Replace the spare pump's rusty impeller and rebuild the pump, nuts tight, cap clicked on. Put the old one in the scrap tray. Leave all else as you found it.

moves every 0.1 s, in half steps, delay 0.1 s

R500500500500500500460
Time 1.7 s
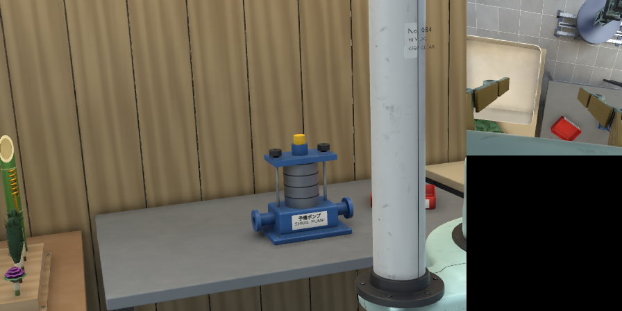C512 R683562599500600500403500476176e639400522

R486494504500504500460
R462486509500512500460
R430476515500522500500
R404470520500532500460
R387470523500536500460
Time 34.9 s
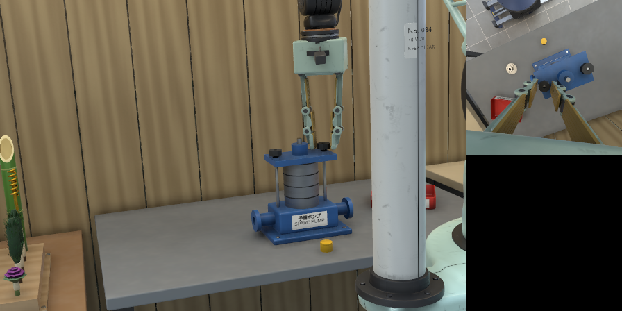C512 R553575636500600500410500543039e567413548

R500500500500584500500
R500500500500584500500
R500500500500582500500
R500500500500582500500
R500500500500584500500
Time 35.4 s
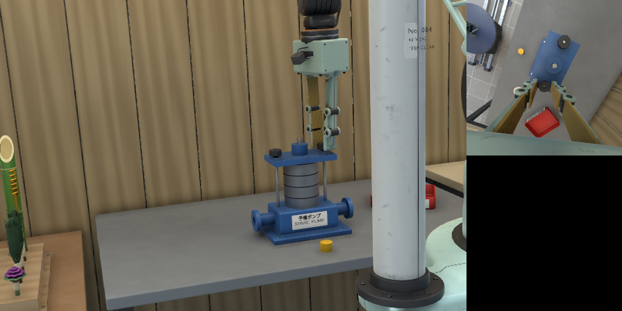C512 R553575636500600500465500594039e567413548

R500500500500584500500
R500500500500582500500
R500500500500580500500
R500500500500574500480
R500500500500550500500
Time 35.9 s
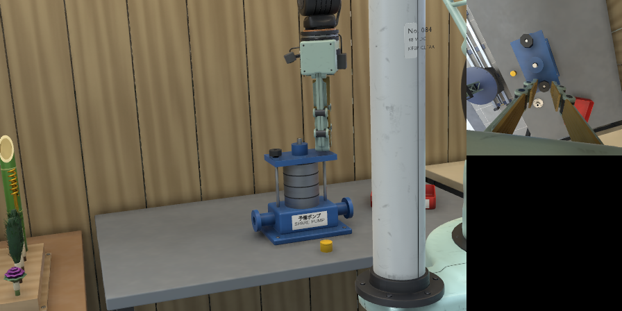C512 R553575636500600500532500595039e567413548

R500500500500522500500
R500500500
R500500500500498500500
R500500500500474500500
R500500500500442500500
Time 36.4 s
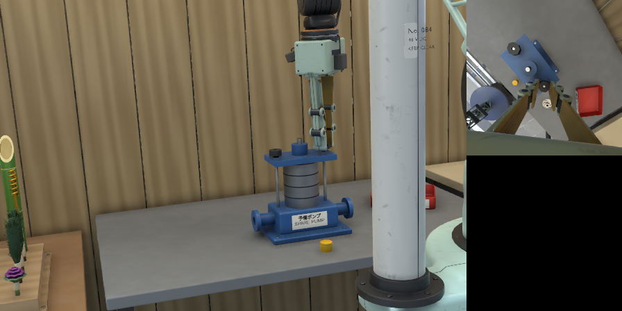C512 R553575636500600500551500586028e567413548

R500500500500422500500
R500500500500418500500
R500500500500416500500
R500500500500416500500
R500500500500416500500
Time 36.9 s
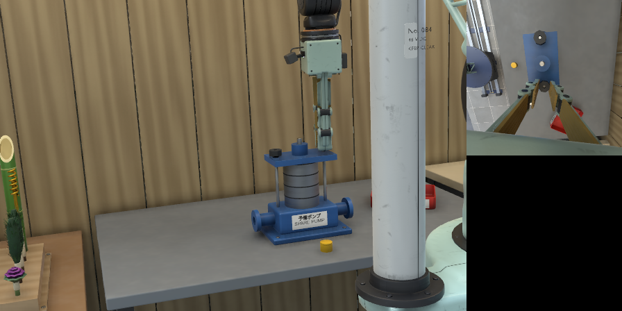C512 R553575636500600500482500598028e567413548

R500500500500418500500
R500500500500418500500
R500500500500416500500
R500500500500416500500
R500500500500416500500
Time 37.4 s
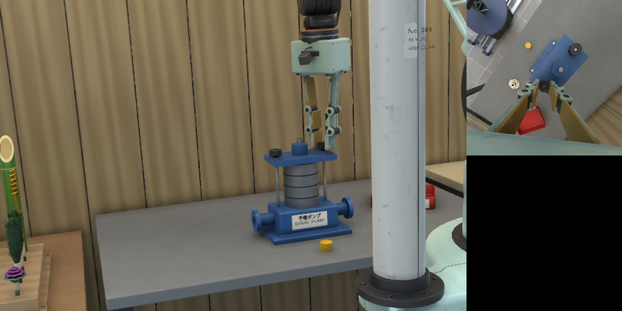C512 R553575636500600500424500565028e567413548

R500500500500416500500
R500500500500416500500
R500500500500416500500
R500500500500418500500
R500500500500418500500
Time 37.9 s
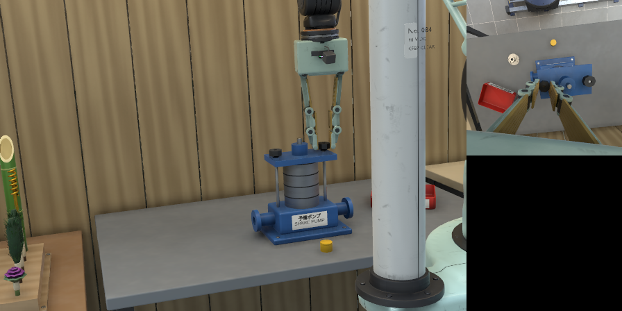C512 R553575636500600500400500493028e567413548

R500500500500416500500
R500500500500416500500
R500500500500416500500
R500500500500418500500
R500500500500418500500
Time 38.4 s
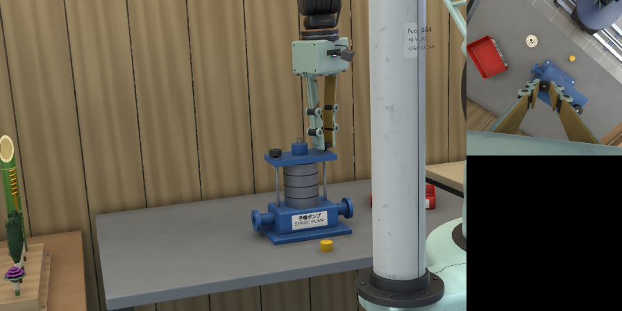C512 R553575636500600500439500421028e567413548

R500500500500416500500
R500498500500416500500
R500498500500416500500
R500496500500416500500
R500496500500418500500
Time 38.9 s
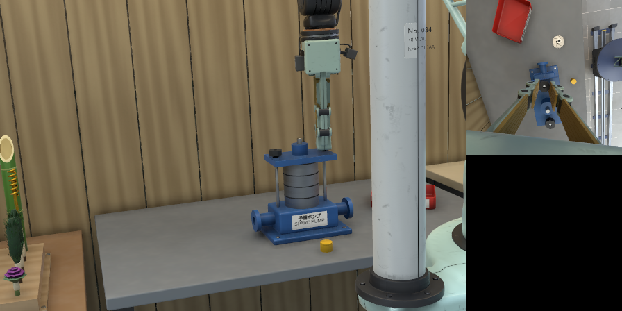C512 R553575636500600500510500401028e567413548

R500494500500418500500
R500492500500416500500
R500492500500416500500
R500490500500418500500
R500490500500426500500
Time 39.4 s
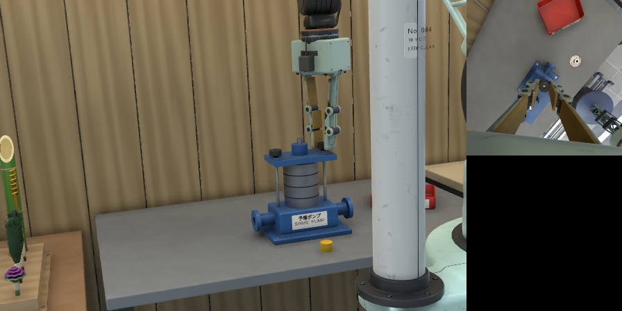C512 R553575636500600500571500430028e567413548

R500498500500454500500
hold
hold
R500496500
R500478500
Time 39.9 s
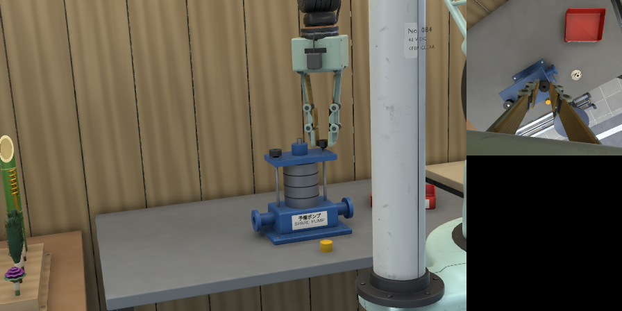C512 R553573636500600500591500459028e567412547

R496456502500504500500
R483450506500520500500
R466456513500538500500
R444470521497552499500
R427480527497562499500
